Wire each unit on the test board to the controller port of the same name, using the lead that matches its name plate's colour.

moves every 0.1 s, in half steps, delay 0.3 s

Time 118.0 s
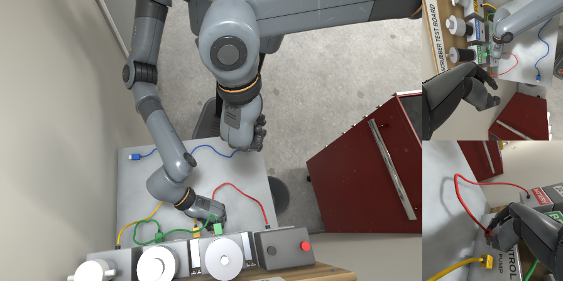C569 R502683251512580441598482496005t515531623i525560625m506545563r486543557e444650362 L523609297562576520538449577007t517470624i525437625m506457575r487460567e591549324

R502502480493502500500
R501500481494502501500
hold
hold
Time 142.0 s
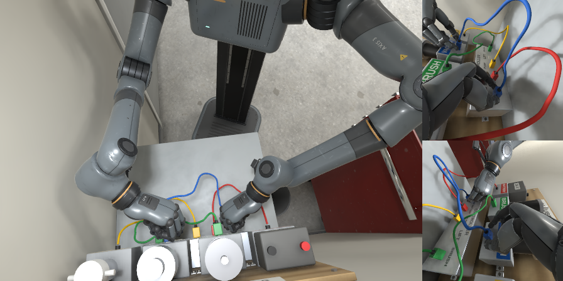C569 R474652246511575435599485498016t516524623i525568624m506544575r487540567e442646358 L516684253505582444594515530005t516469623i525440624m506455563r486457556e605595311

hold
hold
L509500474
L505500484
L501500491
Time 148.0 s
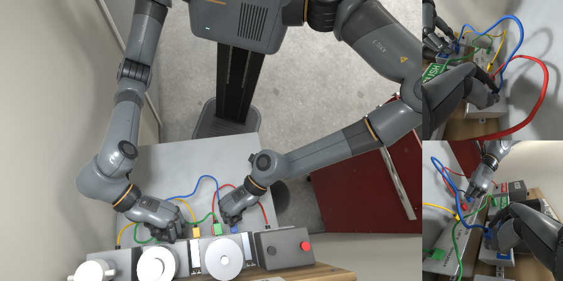C569 R474652245511575435599485499016t516524623i525568624m506544575r487540567e442646358 L515685257506582443594515531000t518465623i524447623m506455564r486457556e604595311

L495500506t500485495i499512495
Lt501483495i499513494
R500500500 L498500506t502483494i499514493
Lt502483494i499515493
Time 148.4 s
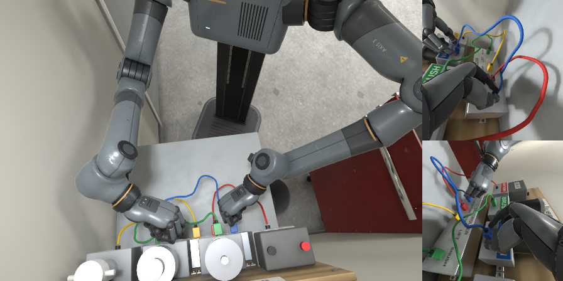C569 R474652245511575435599485499016t516524623i525568624m506544575r487541566e442645358 L515685257506582443594515531000t517464623i524447624m506455564r486457556e604594310

L496500505
Rr500499501 L497500500
L498500499
L498498499t501488496i499509496m500501502r500501502
Lt500499499i500499499m500502507r500501505
L498500499t500505501i501492501m500500508r500502509
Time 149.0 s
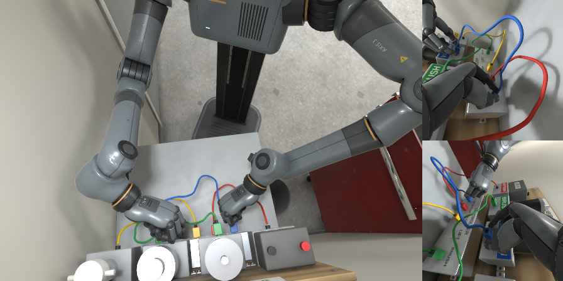C569 R474652246511575435599485499016t516524623i525568624m506544575r487540567e442645358 L515685257506582443594515531000t517464623i524447624m506455564r486457556e604594310

Lt500506500i501490501m500500506r500501508
Lt500506500m500500505
Li500497500r500500502
Lt500501500
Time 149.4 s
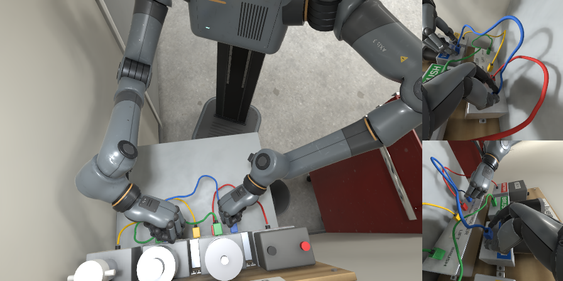C569 R474652246511575435599485498016t516524623i525568624m506544575r487540567e442645359 L515684257506582443594515531003t517467623i525440625m506456571r487460565e604594310

hold
R500500500r500500499
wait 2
R499492509r500501500e503506502 L500488510500502500500
R498482520 L498476523500504500500
R497470535 L496460536500506500500
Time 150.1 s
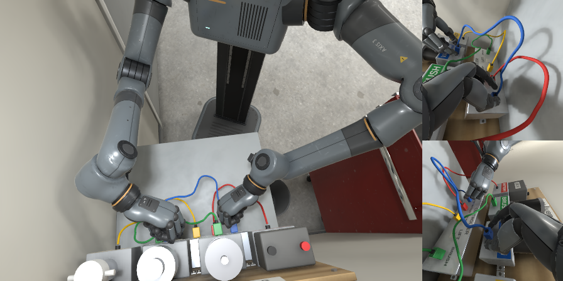C569 R474652245511575435599485498016t516524623i525568624m506544575r487540566e442645358 L515684257506582443594515531007t517470623i525437625m506456575r487460566e604594310

R495464548 L493446547500510500500
R493462561r500499500 L493436554500512500500
R490466572t500496500i500504500 L493430557500514500500t500504500i501496500e524448528
R490472579t500491500i501510500 L495424555500516500500t500509500i501490500
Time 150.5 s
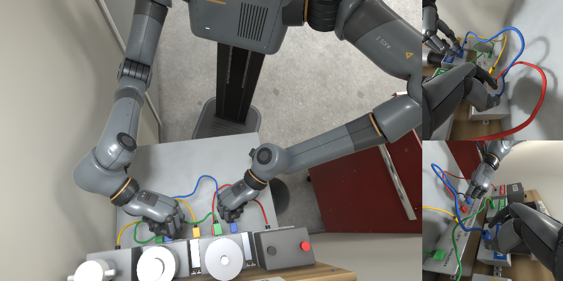C569 R473648251511575435599485498016t516524623i525568624m506544575r487541566e440649362 L514678263503582443595515527007t517470623i525437625m506456575r487460567e608588313

R490478579t500490500i501510500 L495424555501516498500t500514500i502486500
R492482573 L495430551501514498500t500512500i501488500
R493486561 L496440544500514500500t500508500
R496488544 L497456532500510500500
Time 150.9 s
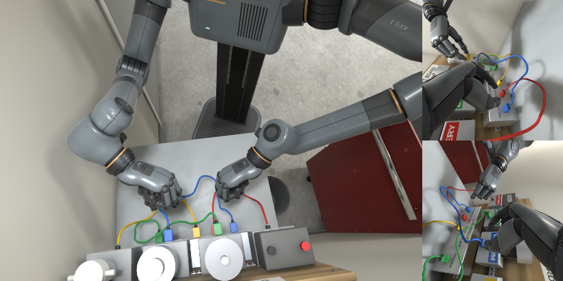C569 R471641267510575435599485498025t516518623i526575625m506544575r487540566e436655372 L513662275497582443598515516016t517476623i526430625m506456575r487460567e614578320

R496490529 L498470520500506500500
R497496515 L499486509
L499496502
hold
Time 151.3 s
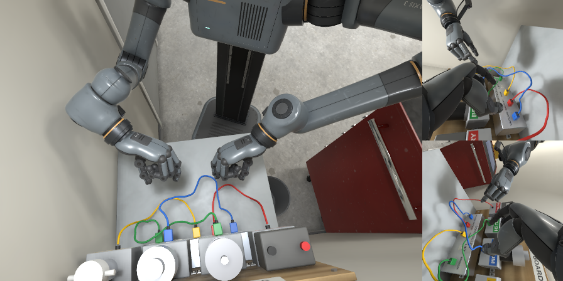C569 R470637279511575435599485499032t516513623i526579624m506544575r487540566e434658378 L512650284492582443599515507031t517486623i526421625m506456575r487460567e618572326

hold
hold
hold
hold
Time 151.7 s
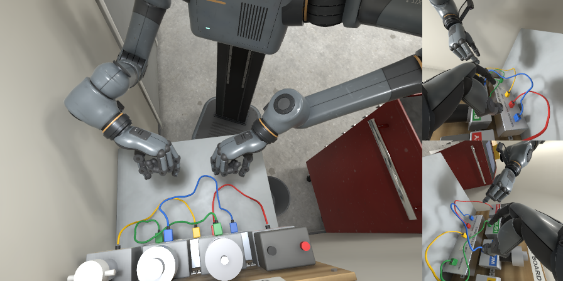C569 R470637280511576435599485499032t516513623i526579624m506544575r487540566e433658378 L512649285492582443599515507031t517486623i526421625m506456575r487460567e618572327

hold
hold
hold
hold
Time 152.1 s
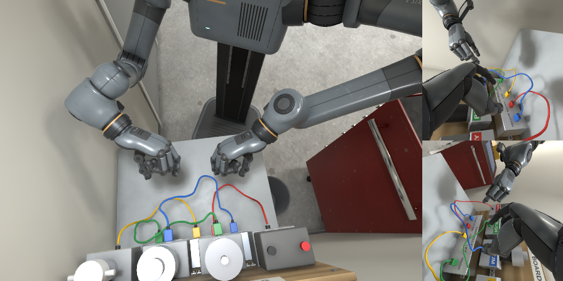C569 R470637280511576435599485499032t516513623i526579624m506544575r487540566e433658378 L512649285492582443599515507031t517486623i526421625m506456575r487460567e618572327

hold
hold
hold
hold
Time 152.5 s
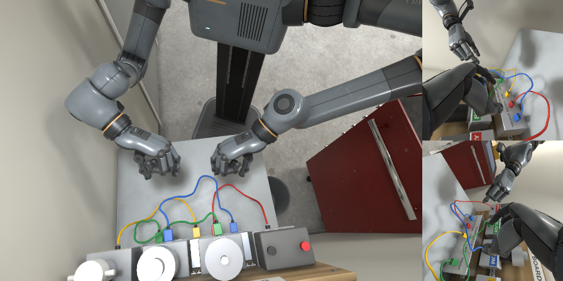C569 R470637280511576435599485499032t516513623i526579624m506544575r487540566e433658378 L512649285492582443599515507031t517486623i526421625m506456575r487460567e618572327

done
